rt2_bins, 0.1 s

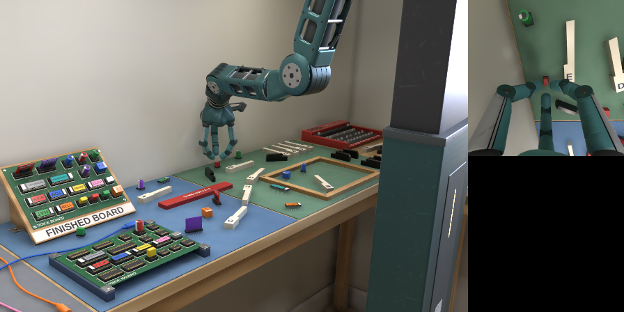R 495 -119 48, 6 -8 -99, -74 67 -10, 17, tips 0 -17 152, 15 8 152, -14 8 152. Base. Camera -404 1022 469, 57 -77 -28, -80 -60 2

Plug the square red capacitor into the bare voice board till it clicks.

0 128 128 127 128 128 128 225 128 128 128 128 128 128 128 128 128 128 128 128
